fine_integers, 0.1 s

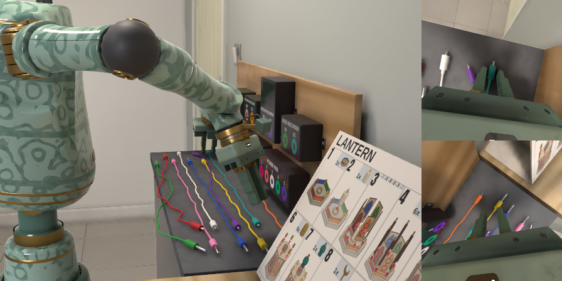R 495 -355 99, 32 -27 -91, -65 -76 0, 23. L 516 399 23, -1 43 -90, 100 0 -1, 23. Base. Camera 230 -1344 442, 16 96 -21, 99 -17 0
49482,-35465,9910,27530,-10096,6095,2285,51639,39867,2274,-19774,-19678,-4352,2348,0,0,0

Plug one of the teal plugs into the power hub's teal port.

49475,-35454,9917,27529,-10094,6097,2285,51681,39868,1723,-19786,-19682,-4362,2349,-15,-11,-2
